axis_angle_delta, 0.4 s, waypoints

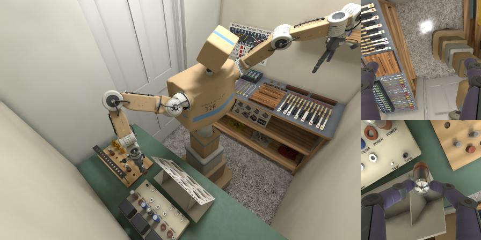R 10 -549 240, -1 0 -100, -93 38 0, 21, tips 0 -18 144, 0 20 145. L 388 436 696, 0 0 -100, 0 -100 0, 126, tips 0 75 146, 0 -74 147. Base. Camera 601 -614 1227, -56 37 -74, 61 79 -7

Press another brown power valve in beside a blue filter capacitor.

right position: 15.0 -1.4 0.6; rotation: 0.19 -0.98 0.09 0.2; gripper: 0.7; thumb: 0.0 3.5 -2.2; index: 0.0 -5.0 -3.6
left position: 0.0 0.0 0.0
base: 0.0 0.0 0.0
